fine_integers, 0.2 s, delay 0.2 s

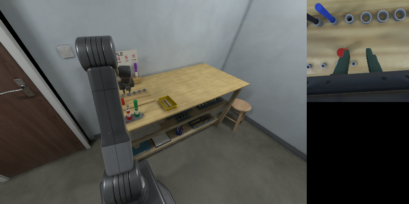R 663 -187 950, 38 -1 -93, -1 -100 0, 33. Base. Camera -93 -40 1471, 68 -35 -65, -46 -89 0
66306,-18656,94959,30768,-197,6043,3349,0,0,0

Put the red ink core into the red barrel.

71688,-10076,96753,31290,-215,3129,3349,0,-5,2
